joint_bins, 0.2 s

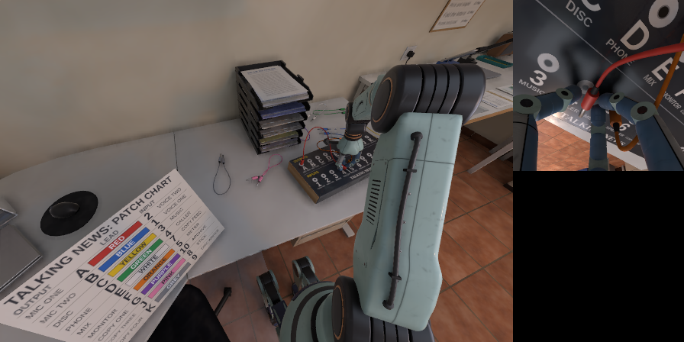R joints 36 32 89 -6 53 40, 386 -358 810, -15 -13 -98, 31 -95 8, 16, tips 0 -30 147, 8 4 147, -8 4 147. Torso joints 150. Base. Camera 54 184 1393, 58 -21 -79, -34 -94 0

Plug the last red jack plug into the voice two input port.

128 130 127 128 127 128 27 128 128 128 128 128 128 128 128 128 128 128 128 128
